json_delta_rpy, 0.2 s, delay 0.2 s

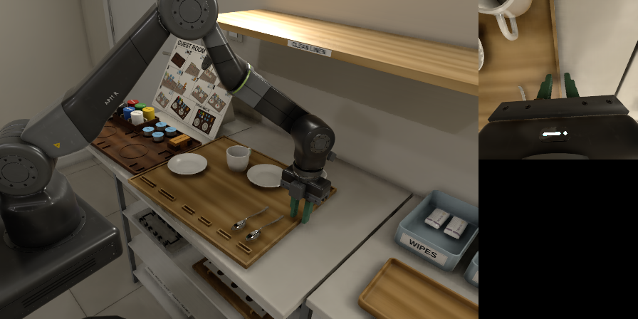R 510 -394 886, -1 0 -100, -3 -100 0, 24. Base. Camera -119 -700 1459, 66 54 -52, 65 -76 4

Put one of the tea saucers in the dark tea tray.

{"arm": {"position": {"x": 0.1, "y": -0.1, "z": -0.5}, "rotation": {"roll": -0.3, "pitch": -0.2, "yaw": 0.0}, "grip": 0.00}}
